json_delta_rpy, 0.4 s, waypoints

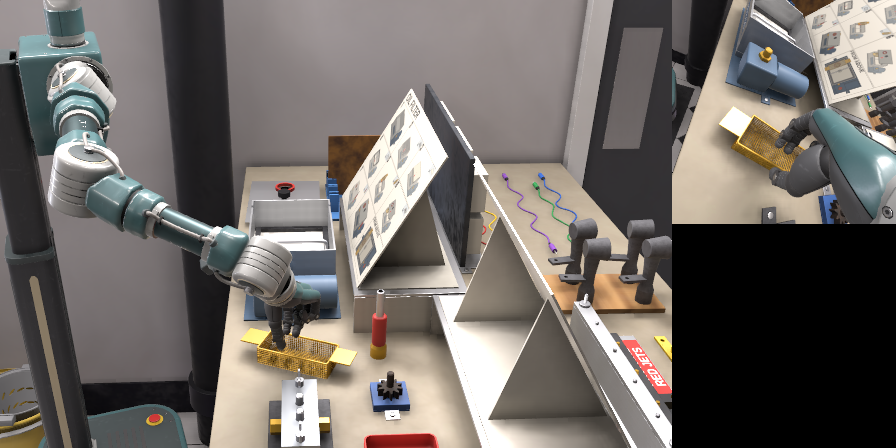R 319 -625 69, 1 0 -100, 65 76 1, 26, tips 15 26 124, 23 67 125, 6 67 125, -10 40 66, -22 39 60. Base. Camera 35 -1658 810, 30 84 -44, 94 -34 1

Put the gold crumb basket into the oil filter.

{"arm": {"position": {"x": 6.8, "y": -3.8, "z": -53.0}, "rotation": {"roll": -0.5, "pitch": 0.6, "yaw": 0.3}, "thumb": {"thumb_x": -0.2, "thumb_y": 0.2, "thumb_z": 0.1}, "index": {"index_x": 0.0, "index_y": -0.1, "index_z": 0.4}, "middle": {"middle_x": 0.0, "middle_y": -0.3, "middle_z": 0.3}, "ring": {"ring_x": -0.1, "ring_y": 0.1, "ring_z": 0.5}, "little": {"little_x": 0.3, "little_y": -0.1, "little_z": -0.1}}, "base": {"forward": 0.1, "left": 0.0, "turn_left": 0.0}}
